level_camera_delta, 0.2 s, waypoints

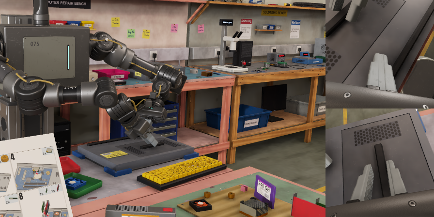R -19 479 1606, 55 70 46, 65 -1 -76, 23. L -52 483 1709, -29 73 -62, -90 1 43, 0. Camera 1327, 1 22 98, 100 -5 0

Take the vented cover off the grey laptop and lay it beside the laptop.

R502501499500500500477 L500513501503500500501
